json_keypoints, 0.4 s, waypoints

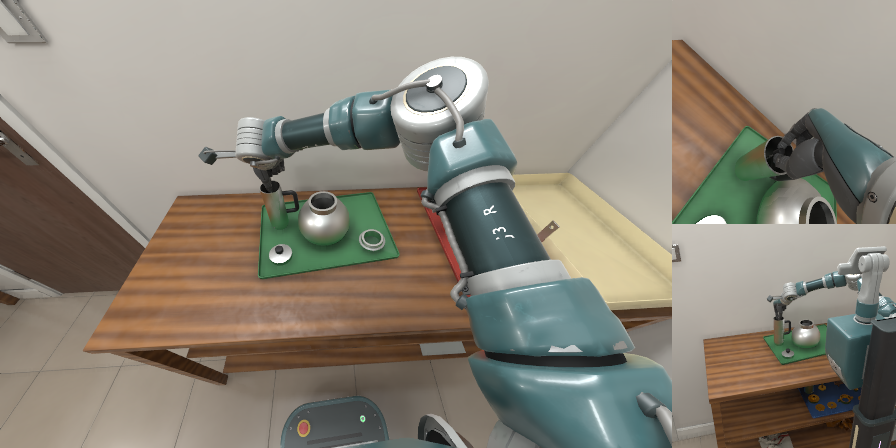R 661 119 952, 5 -1 -100, 99 10 5, 0, tips 15 35 124, 16 57 125, 6 45 62, -10 43 56, -22 42 51. Camera 132 -10 1363, 66 -8 -75, -12 -99 0
{"arm": {"points": [654.9, 120.2, 1072.3, 650.9, 118.2, 952.0, 671.3, 120.4, 953.0], "thumb": [15.1, 35.3, 124.1], "index": [16.0, 56.6, 125.4], "middle": [6.4, 45.0, 62.4], "ring": [-10.4, 43.2, 55.5], "little": [-22.1, 41.8, 50.5]}}

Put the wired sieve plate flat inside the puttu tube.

{"arm": {"points": [655.4, 119.9, 1063.3, 651.6, 117.9, 943.0, 671.5, 120.0, 944.0], "thumb": [16.9, 49.6, 119.5], "index": [18.8, 42.7, 120.8], "middle": [6.4, 45.0, 62.3], "ring": [-10.6, 43.5, 55.4], "little": [-21.5, 41.3, 50.9]}}
